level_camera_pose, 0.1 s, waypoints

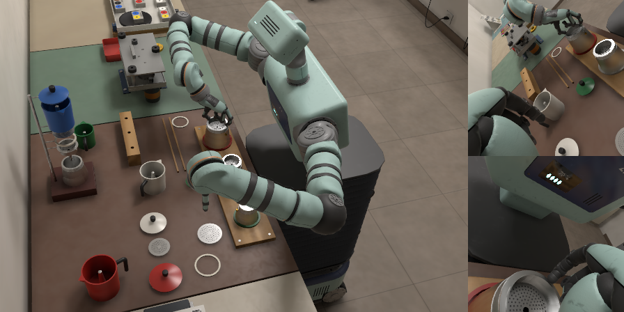R -9 1073 1236, 3 100 6, 92 0 -40, 36, tips 13 7 96, 12 73 98, 5 37 53. L -46 921 793, 0 100 0, 36 0 -93, 52, tips 13 5 104, 12 -84 105, 5 -37 62. Base. Camera 1177, 3 70 71, 100 -4 0
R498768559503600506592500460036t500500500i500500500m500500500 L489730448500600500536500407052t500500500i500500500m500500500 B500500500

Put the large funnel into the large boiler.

R498768559502600506592500460021t500511499i501488498m500499501 L488730448500600500536500407052
